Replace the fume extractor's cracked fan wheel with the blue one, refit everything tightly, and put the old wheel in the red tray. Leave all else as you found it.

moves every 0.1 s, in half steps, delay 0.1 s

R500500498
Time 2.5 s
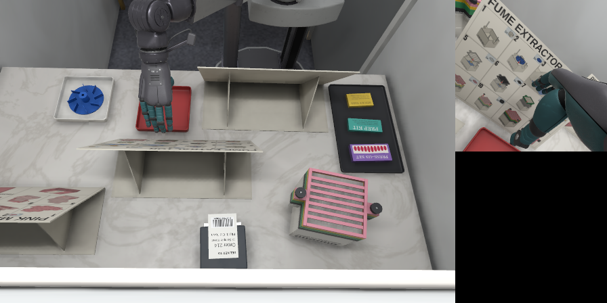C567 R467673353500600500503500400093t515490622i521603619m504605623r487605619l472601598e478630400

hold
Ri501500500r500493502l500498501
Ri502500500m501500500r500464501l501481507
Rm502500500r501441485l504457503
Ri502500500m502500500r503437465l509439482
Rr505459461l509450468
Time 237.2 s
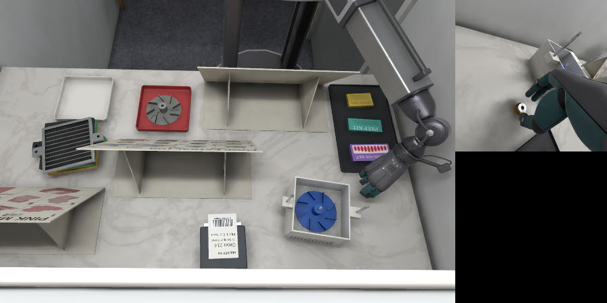C567 R612714313499600499423499436033t515524622i524571623m506572623r492531578l482532570e621660357

hold
R498518498
R498534498502500498500
R498526498
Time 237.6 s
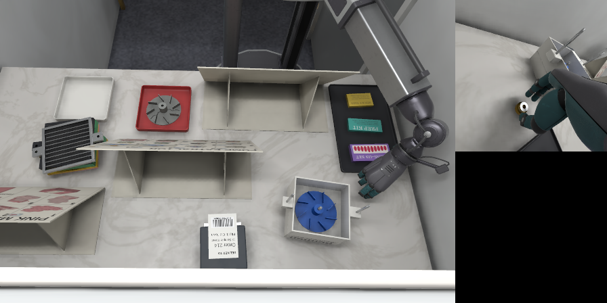C567 R612717313500600500423499436033t515524622i524571623m506572623r492531578l482532570e620661357

hold
R498502500
hold
hold
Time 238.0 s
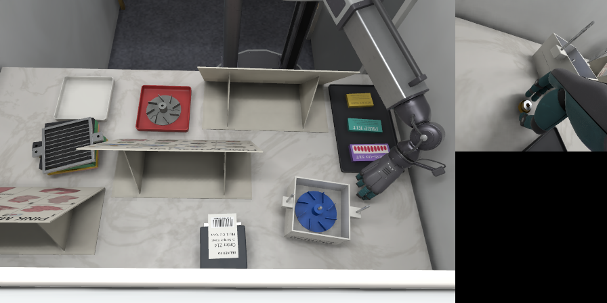C567 R612720313500600500423500436033t515524622i524571623m506572623r492531578l482532570e620664356

hold
Rt500504500i500496500m500496500
Rt500507500i500492500m500492500
Rt500510500i500489499m500489500
Rt500505500i500494500m500494500
Rt500504500i500495499m500495500
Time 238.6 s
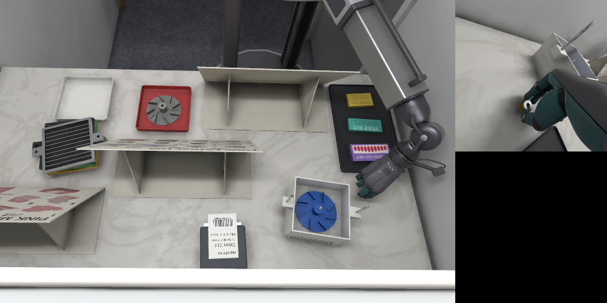C567 R612720313500600500423500436017t515531622i524563623m506563623r492531578l482532570e620664356

Rt500501499i500501500m500499499
Rt500506498i499499500m500496499r500500498l501500499
Rt501511496i499497499m499494497r500499496l501499496
Ri499495499l502499496
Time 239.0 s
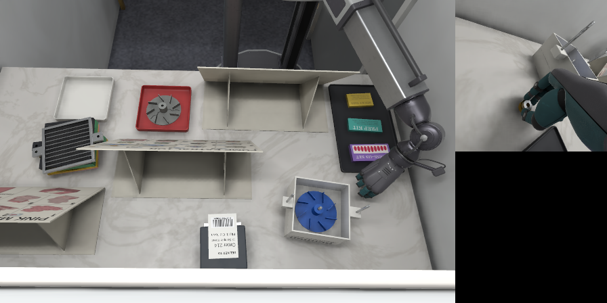C567 R612720313500600500423500436014t515533622i524562623m507561623r492531578l482532570e620664356

Rt501507498i499496499m500496498r500499496l502499496
R498492500t500507498i499495499m500496499r500499496l502500496
R498480500r500499496l501499496
R498474500t500508498r500499496l501499496
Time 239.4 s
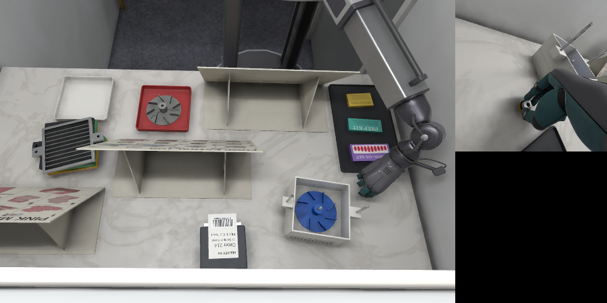C567 R612718313500600500423500436012t515534621i523561623m506560623r492530573l483531564e620664356

R498472498t500508497m500495498r500499496l501499496
R498476498t501509497r500499496
Rr500499496l500500498
Rr500499496
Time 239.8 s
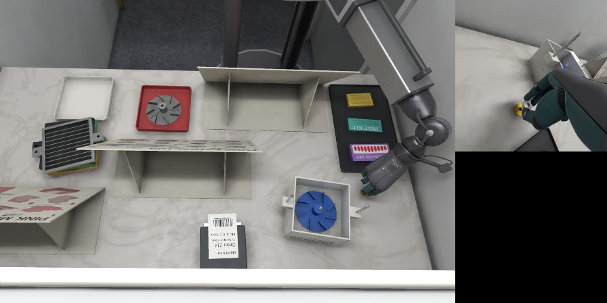C567 R612713313500600500423500436012t515534621i523561623m506560623r492529569l484530559e620659356

Ri499495499r500500496l500501499
Rl500501499
R494480498t500510497i499494499m500495498r500500497l500501499
R490448496500502500500r500500497
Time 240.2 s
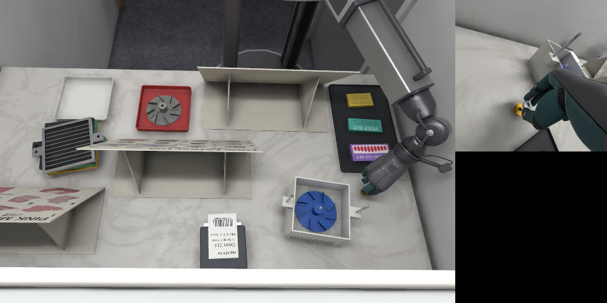C567 R612713313500600500423500436011t515534621i523561623m506560623r492528566l483531557e620659356

R476426491500510500500
R455420483500518500500t501511496m500494498
R435426474500522500500t502512496
R419440467500524500500
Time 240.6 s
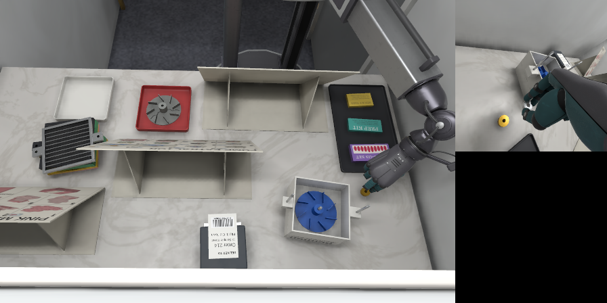C567 R605697311500600500418500443011t514534622i523560622m506560623r492528564l483531557e617647353

R409458463500522500500
R403474461500514500500
R401490461
R401502461
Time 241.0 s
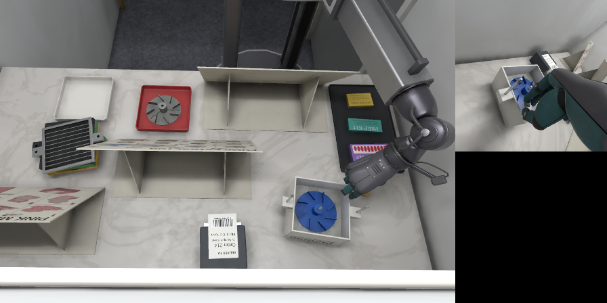C567 R585689303501600500411501455011t515534622i523560622m506560623r492528564l483531557e603638344

R415514465500496500500
R439528474
R462528485498496502500
R484514493498498502500
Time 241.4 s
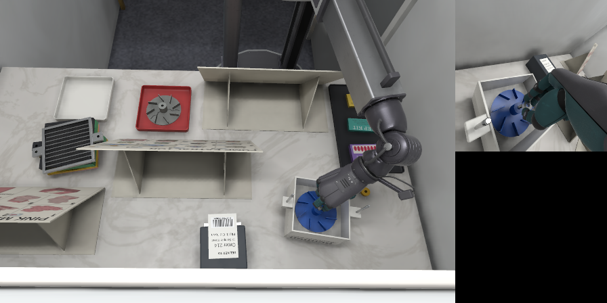C567 R569693296501600501412501453011t515534622i523560622m506560623r492528564l483531557e588641337

hold
hold
hold
R500510500
R502518500
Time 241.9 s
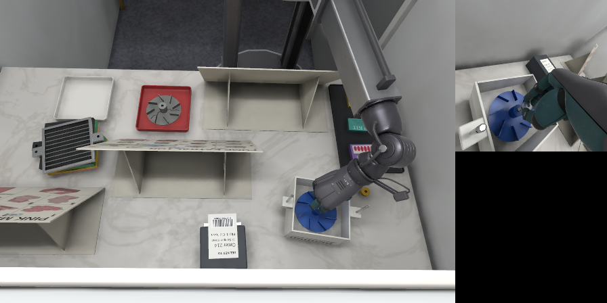C567 R568694296500600500412500453011t515534622i523560622m506560623r492528564l483531557e586642337

R502516500
R500512500
R498510500
R498508500
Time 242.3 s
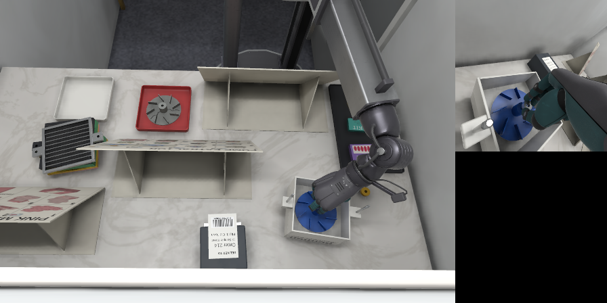C567 R569698296500600500412500453011t515534622i523560622m506560623r492528564l483531557e587645337

hold
R498502500
hold
hold
R498510500
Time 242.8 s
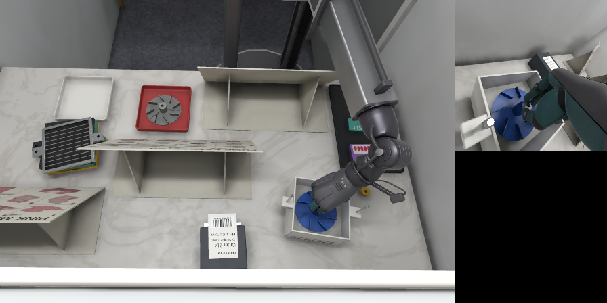C567 R569699296500600500412500453011t515534622i523560622m506560623r492528564l483531557e587646337

R500520500
R500516498
hold
R498504500
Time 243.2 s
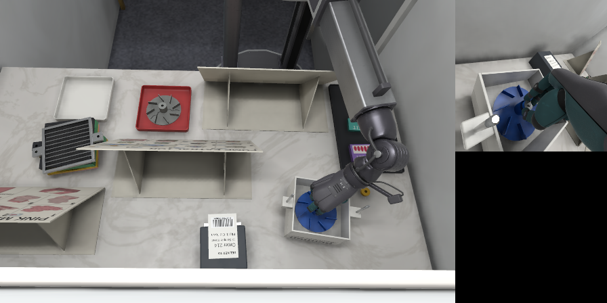C567 R569701296500600500412500453011t515534622i523560622m506559623r492528564l483531557e587649337

hold
hold
R500504498
R500504496
